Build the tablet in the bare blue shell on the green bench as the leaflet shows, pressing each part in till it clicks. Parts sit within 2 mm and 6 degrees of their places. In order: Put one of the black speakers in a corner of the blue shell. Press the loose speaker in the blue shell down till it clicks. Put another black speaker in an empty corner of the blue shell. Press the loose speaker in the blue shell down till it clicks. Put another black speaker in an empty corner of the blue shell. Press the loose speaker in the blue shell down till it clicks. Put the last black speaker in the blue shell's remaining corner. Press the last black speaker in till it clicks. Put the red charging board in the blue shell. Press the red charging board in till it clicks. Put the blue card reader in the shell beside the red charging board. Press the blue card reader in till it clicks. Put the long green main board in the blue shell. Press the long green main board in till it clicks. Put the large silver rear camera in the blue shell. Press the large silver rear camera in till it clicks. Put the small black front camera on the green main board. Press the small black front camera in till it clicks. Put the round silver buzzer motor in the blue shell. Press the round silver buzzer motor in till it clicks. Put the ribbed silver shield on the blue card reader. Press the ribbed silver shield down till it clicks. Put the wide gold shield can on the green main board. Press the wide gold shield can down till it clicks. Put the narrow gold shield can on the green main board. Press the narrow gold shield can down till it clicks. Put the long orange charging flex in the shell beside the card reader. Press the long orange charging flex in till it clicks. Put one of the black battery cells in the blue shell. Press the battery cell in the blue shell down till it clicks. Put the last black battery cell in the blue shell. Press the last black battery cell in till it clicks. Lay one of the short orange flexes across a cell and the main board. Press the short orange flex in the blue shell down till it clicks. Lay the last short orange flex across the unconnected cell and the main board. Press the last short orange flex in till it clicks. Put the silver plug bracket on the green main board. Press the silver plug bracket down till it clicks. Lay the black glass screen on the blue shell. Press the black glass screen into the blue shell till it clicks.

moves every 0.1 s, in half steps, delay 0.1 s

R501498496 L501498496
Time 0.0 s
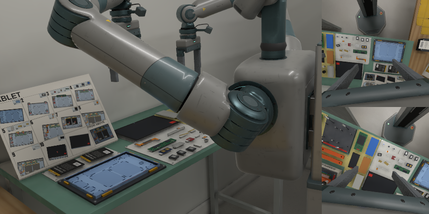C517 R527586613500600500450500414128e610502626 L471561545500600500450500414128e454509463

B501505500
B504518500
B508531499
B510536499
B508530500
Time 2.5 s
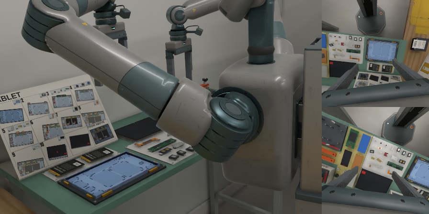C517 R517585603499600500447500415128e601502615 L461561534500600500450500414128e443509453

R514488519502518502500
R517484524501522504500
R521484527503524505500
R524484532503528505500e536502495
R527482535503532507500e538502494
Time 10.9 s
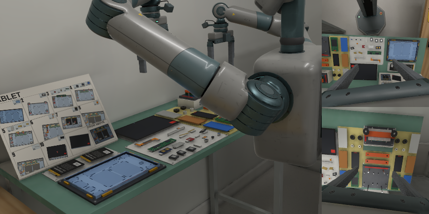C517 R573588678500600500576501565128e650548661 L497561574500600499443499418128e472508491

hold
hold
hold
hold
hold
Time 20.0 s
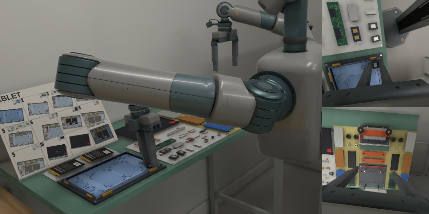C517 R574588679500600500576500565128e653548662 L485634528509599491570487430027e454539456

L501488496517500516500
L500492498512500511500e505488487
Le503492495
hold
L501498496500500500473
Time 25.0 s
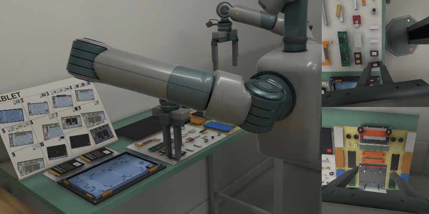C517 R574588678500600500576500565128e653548662 L504634541500600500579500439029e456534479

hold
L500480498
L496462499500496500500e506476489
L481454502500482498500e509468479
L462458506498462498500e504476472
L438470511497442495500e499490467
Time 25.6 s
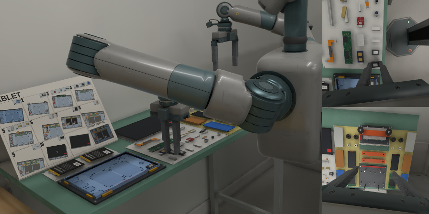C517 R574588678500600500576500565128e653548662 L502628542501600500584500446029e457530476

L419484517497428493500e495504466
L408492519497420493500e493510468
L402496520499416494500e492512470
L401498522499414494500e491516474
L399500521501414494500e493514476
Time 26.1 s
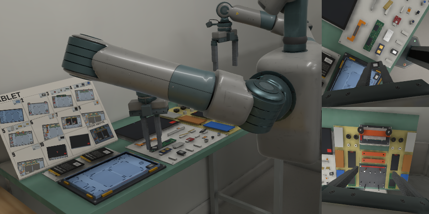C517 R574588678500600500576500565128e653548662 L484626546506600500600494497029e456532469

L399500521501414494500e494514480
L399500521503416495500e495512485
L410512517503416495500
L423522516505420495500
L445526511505434497500
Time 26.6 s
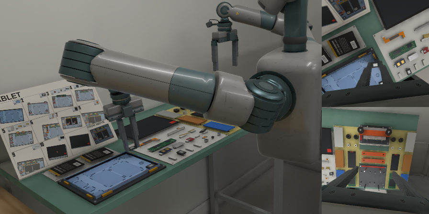C517 R574588678500600500576500565128e653548662 L465628551510599506584489553029e455535466

L462524506503452497500
L479514504502472498500
hold
hold
hold
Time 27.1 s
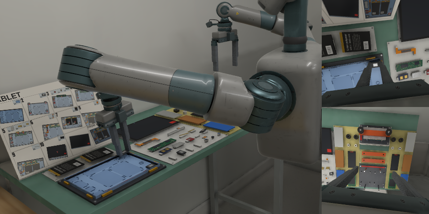C517 R574588678500600500576500565128e653548662 L460631552509599509570487570029e454537465

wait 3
L501506496
L501512496
L501514496
L500510498
hold
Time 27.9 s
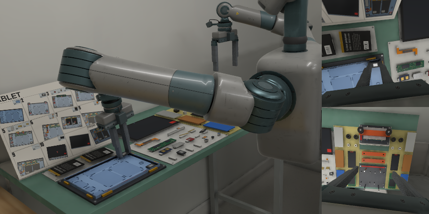C517 R574588678500600500576500565128e653548662 L460633552509599509570487570029e454538465

L500500498500500500510
L500500498500500500506
hold
hold
hold
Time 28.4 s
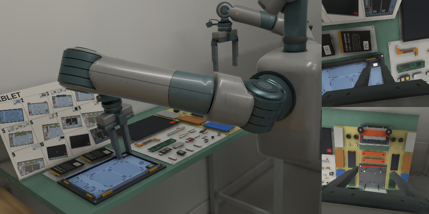C517 R574588678500600500576500565128e653548662 L460634552509599509570487570035e454538465

hold
L501490496490500510500
L501484496482500519465
L502482498482500519500
hold
L500494498
L499500494
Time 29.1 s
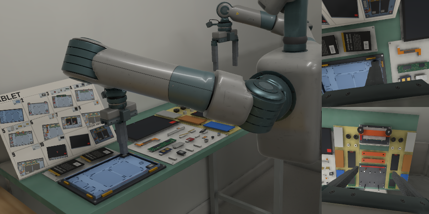C517 R574588679500600500576500565128e653548662 L460632552501600500571499571000e456533472

L499508496
L501514496e500504510
L502522498
L500526498
L500520498
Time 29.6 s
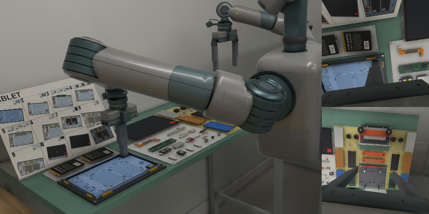C517 R574588678500600500576500565128e653548662 L460634552500600500571500571000e456533473

hold
L500518498500500500500
hold
hold
hold
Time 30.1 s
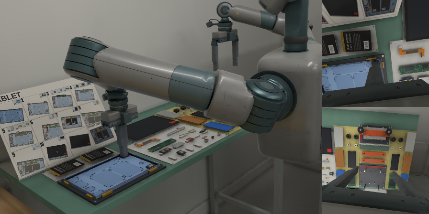C517 R574588678500600500576500565128e653548662 L460634552500600500571500571000e456533473

L502490498
L509464498500500500534
L529450496
L557446494502500500500
L592462489
